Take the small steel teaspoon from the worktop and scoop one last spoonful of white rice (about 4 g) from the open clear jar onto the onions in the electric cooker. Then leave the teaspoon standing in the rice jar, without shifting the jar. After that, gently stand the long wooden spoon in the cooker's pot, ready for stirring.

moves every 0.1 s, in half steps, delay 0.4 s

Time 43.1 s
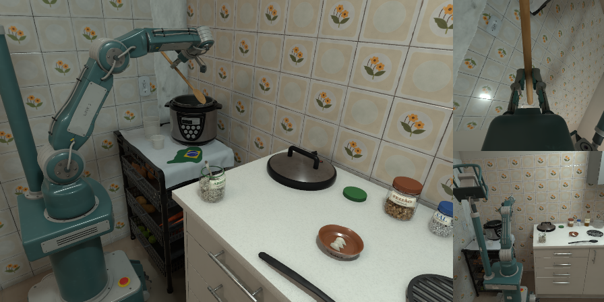C526 R447545564434556550472544414010

R487490528503506508500
R494492513
hold
hold
hold
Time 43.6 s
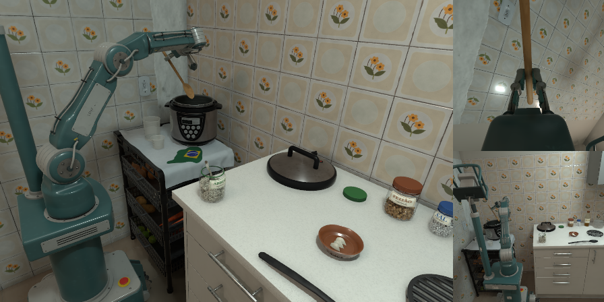C526 R438541582431545557459542419010

hold
hold
R502498495
R502498493
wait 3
R503496514500504506500
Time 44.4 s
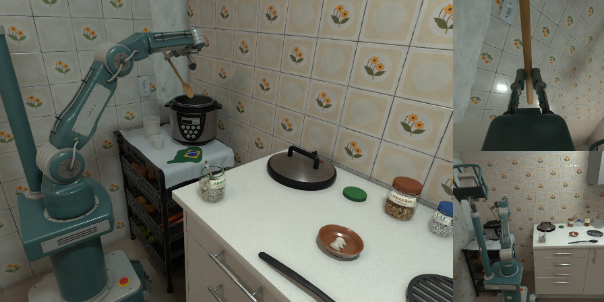C526 R438541584431544558458542419010

R505496532503508514500
R507498549506512521500
R505500556506514523500
R501514557506512521500
R498526552504510518500
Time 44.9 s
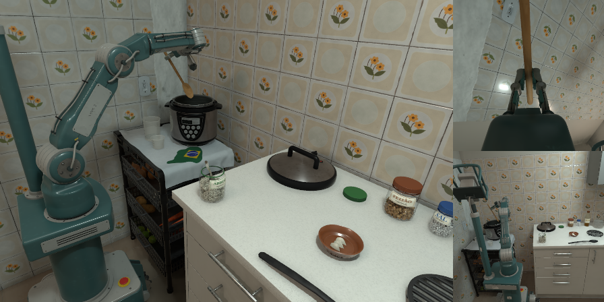C526 R439541586431541560455540420010

R495544538502508510500
R494558524501504504500
R496566512
R499568503
R499564498
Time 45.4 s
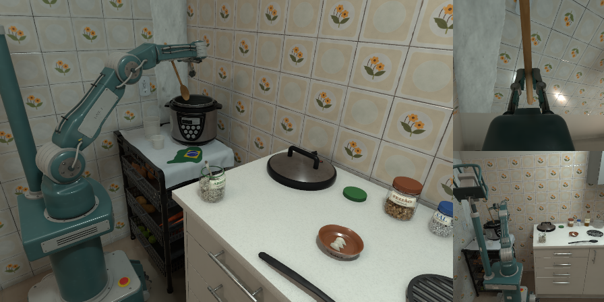C526 R439546601431526568440533427010

R497558497
R496548495
R498542494
R501532496
R501526496
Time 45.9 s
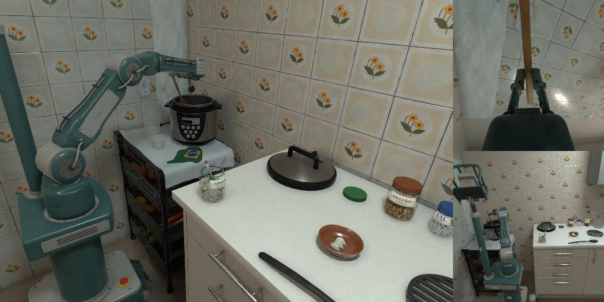C526 R439565604432525569439533428010

R501520496
R501518497
R499512498
R499508498
R499504498
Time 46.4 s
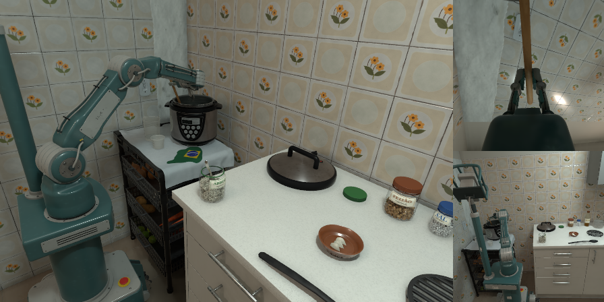C526 R438575604432525569439533428010

R501502496
hold
hold
R499496498
hold
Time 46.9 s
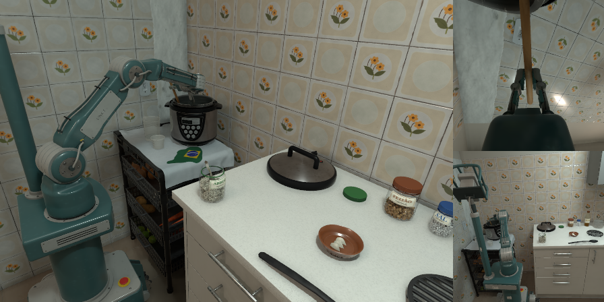C526 R439579604432525569439533428010

hold
hold
hold
hold
R499496496500500500515
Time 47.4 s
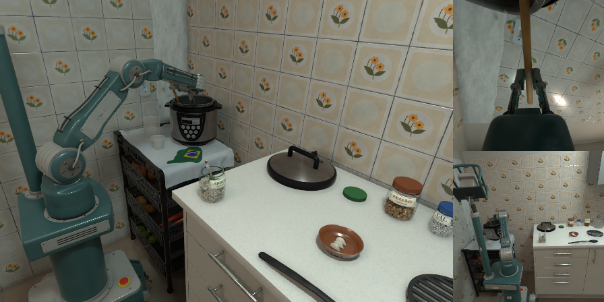C526 R439579604432525569439533428010

hold
hold
hold
hold
hold
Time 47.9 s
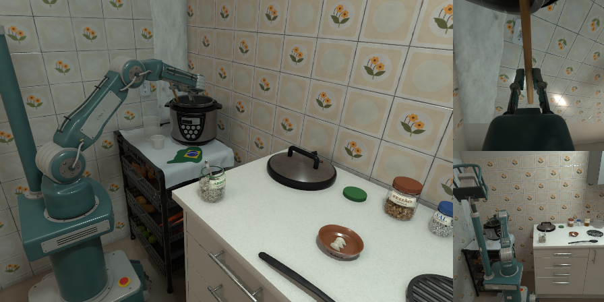C526 R439579604432525569439533428012

hold
R509494488500500500519
R516490479
R521484471
R522480462
